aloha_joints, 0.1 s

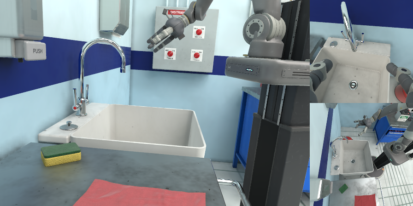R joints 70 8 -2 131 59 58 -42, 395 -367 660, 78 -3 -62, -15 -98 -14, 110, tips 0 -71 176, 30 125 157, 0 62 178, -30 125 157. Torso joints 888. Camera 697 800 620, -27 -94 -21, -96 26 6
[1.214, 0.132, -0.042, 2.294, 1.035, 1.021, -0.730, 0.72, 0.000, -0.071, 0.176, 0.030, 0.125, 0.157, 0.000, 0.062, 0.178, -0.030, 0.125, 0.157, 0.888]

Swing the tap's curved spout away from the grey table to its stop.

[1.095, 0.161, 0.011, 2.270, 1.086, 0.783, -0.598, 0.66, 0.000, -0.063, 0.175, 0.030, 0.125, 0.157, 0.000, 0.060, 0.178, -0.030, 0.125, 0.157, 0.888]
